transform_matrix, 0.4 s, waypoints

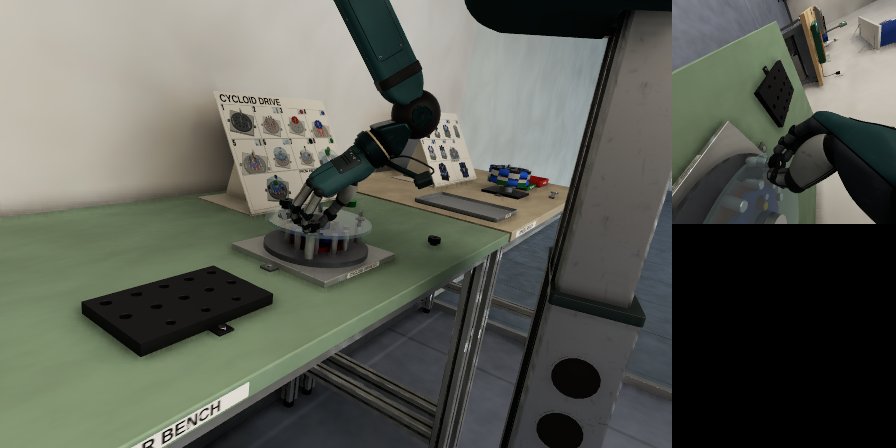R 328 142 87, 41 -22 -89, 47 88 0, 20, tips 15 29 124, 24 63 125, 6 64 126. Base. Camera 16 809 297, 36 -89 -27, -91 -41 12
matrix: -0.780 0.474 0.408 0.328 0.419 0.880 -0.222 0.142 -0.465 -0.003 -0.885 0.087; gripper: 0.020; thumb: 0.015 0.029 0.124; index: 0.024 0.063 0.125; middle: 0.006 0.064 0.126
base: 0.000 0.000 0.000

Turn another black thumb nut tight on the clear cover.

matrix: -0.737 0.630 0.245 0.330 0.599 0.776 -0.195 0.143 -0.313 0.004 -0.950 0.087; gripper: 0.005; thumb: 0.018 0.058 0.113; index: 0.021 0.050 0.120; middle: 0.006 0.048 0.119
